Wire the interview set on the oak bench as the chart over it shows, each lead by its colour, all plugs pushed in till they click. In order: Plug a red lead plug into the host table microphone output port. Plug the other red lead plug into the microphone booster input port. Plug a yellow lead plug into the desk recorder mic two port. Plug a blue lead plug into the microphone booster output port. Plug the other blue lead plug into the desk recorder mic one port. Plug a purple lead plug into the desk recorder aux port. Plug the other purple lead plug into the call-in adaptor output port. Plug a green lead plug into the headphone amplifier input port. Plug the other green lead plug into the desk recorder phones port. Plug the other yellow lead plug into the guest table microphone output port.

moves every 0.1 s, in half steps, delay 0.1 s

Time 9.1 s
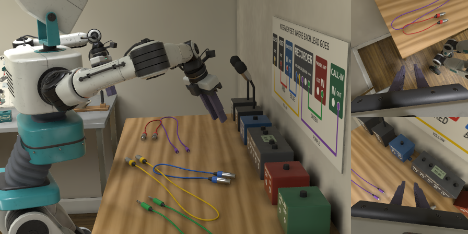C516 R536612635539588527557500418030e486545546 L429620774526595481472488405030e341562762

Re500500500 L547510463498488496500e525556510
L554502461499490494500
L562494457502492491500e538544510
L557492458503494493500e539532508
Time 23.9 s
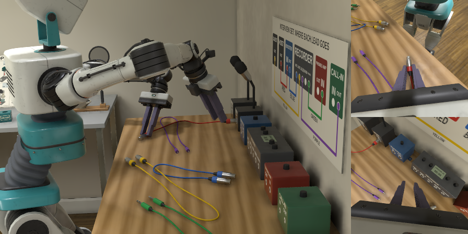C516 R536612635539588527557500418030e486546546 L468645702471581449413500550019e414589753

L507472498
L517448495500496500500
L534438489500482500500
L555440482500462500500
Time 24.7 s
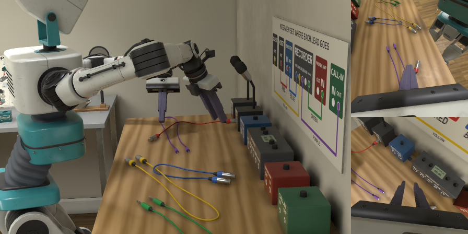C516 R536612635539588527557500418030e486546546 L487629696497581442400499504000e417583753

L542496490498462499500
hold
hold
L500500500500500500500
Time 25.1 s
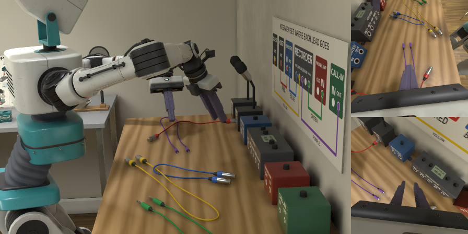C516 R536612635539588527557500418030e486546546 L495628694512581442402499479000e415583753

L500500500500500500530
L495502506500510500500
L488504516500524500500
L482508526501540498500
L473510537501556498500
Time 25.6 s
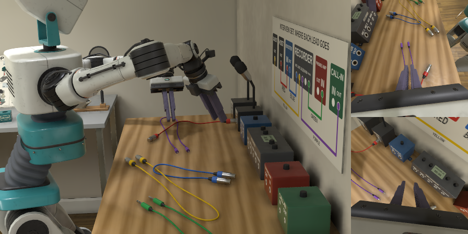C516 R536612635539588527557500418030e486546546 L494629696507581441401499488019e417583753

L469510542500564500500
L469512545500564500500
L473512540500554500500
L481508531502540501500
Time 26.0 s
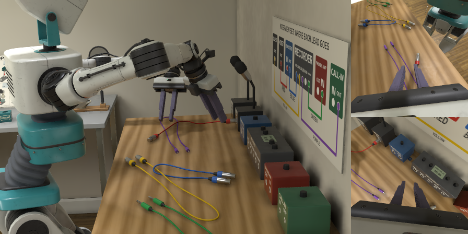C516 R536612635539588527557500418030e486545546 L487631704481581444405500532030e425581746

L488504518502524501500
L494502508503512500500
hold
hold
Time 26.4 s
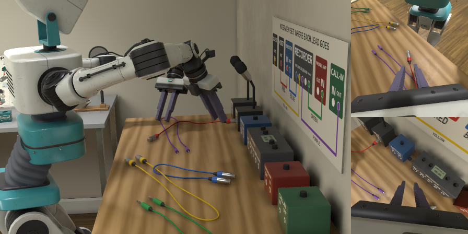C516 R536612635539588527557500418030e486545546 L484632709470581449414500551030e430580741

hold
L489516478
L477532458
L473540453
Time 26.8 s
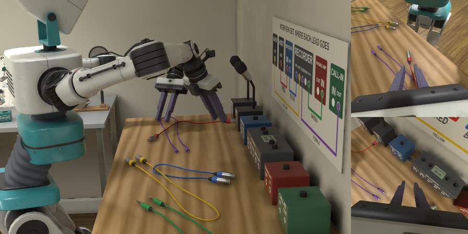C516 R536612635539588527557500418030e486546546 L484633707470581450414500551030e429581742

L477540458
L481538467499502502500
L485534478
L493520487498500499500
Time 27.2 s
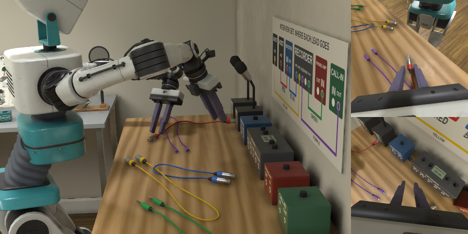C516 R536612635539588527557500418030e486546546 L478642698469581450414500552030e425587744

hold
L500500500
hold
L500500500500500500470
hold
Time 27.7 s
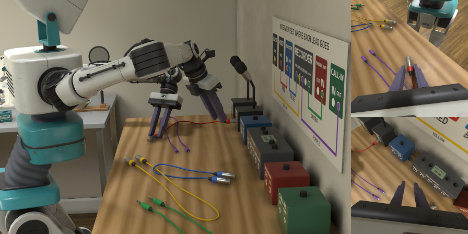C516 R536612635539588527557500418030e486546546 L477645696470581450414500552030e424589745

hold
hold
hold
hold
L500496500
